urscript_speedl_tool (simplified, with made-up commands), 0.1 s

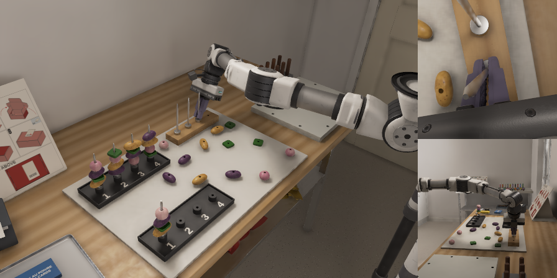R -3 761 1208, -28 90 -33, -76 0 65, 5. Base. Camera 1643, 3 58 81, 100 -5 0

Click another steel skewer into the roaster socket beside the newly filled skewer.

speedl(in_tool([0.056, -0.010, -0.105, 0.00, 0.00, 0.00]), a=5)
rq_move(255)
set_base([0.000, 0.000, 0.00])
